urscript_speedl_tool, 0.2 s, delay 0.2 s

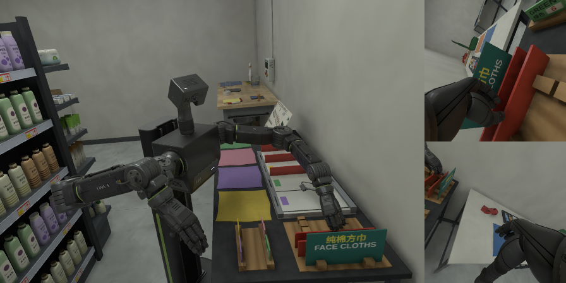R -107 466 530, 0 100 0, 86 0 -51, 81, tips 13 -10 103, 18 89 104, 3 90 105, -11 90 102, -24 88 86. L 380 686 795, 35 93 -10, 28 0 96, 15, tips 13 -26 105, 18 -53 105, 3 -53 105, -11 -53 102, -24 -55 92. Base. Camera 782, -4 37 93, 100 10 0

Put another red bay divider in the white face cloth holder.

speedl(in_tool([0.000, 0.000, 0.000, 0.00, 0.00, 0.00]), a=5) # right
rq_move(0) # right
set_thumb([0.000, 0.000, 0.000]) # right
set_index([0.000, 0.000, 0.000]) # right
set_middle([0.000, 0.000, 0.000]) # right
set_ring([0.000, 0.000, 0.000]) # right
set_little([0.000, 0.000, 0.000]) # right
speedl(in_tool([-0.002, 0.004, 0.000, 0.00, 0.00, 0.00]), a=5) # left
rq_move(209) # left
set_thumb([0.000, 0.000, 0.000]) # left
set_index([0.000, 0.000, 0.000]) # left
set_middle([0.000, 0.000, 0.000]) # left
set_ring([0.000, 0.000, 0.000]) # left
set_little([0.000, 0.000, 0.000]) # left
set_base([0.000, 0.000, 0.00])
